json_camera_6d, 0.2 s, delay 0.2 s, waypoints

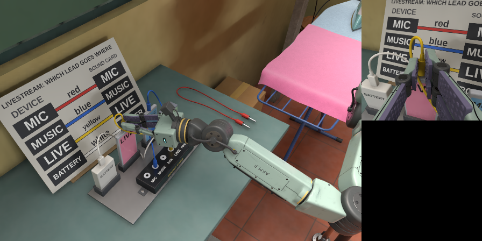R -139 9 876, -94 -11 33, 32 -66 68, 9. Base. Camera 810, 1 -71 -71
{"arm": {"position": [-0.139, 0.009, 0.876], "rotation": [-0.144, -0.740, -0.657, 0.318, -0.663, 0.677], "gripper": 0.009}, "base": [0.000, 0.000, 0.000]}

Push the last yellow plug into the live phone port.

{"arm": {"position": [-0.142, 0.016, 0.884], "rotation": [-0.163, -0.736, -0.656, 0.317, -0.669, 0.672], "gripper": 0.000}, "base": [0.000, 0.000, 0.000]}
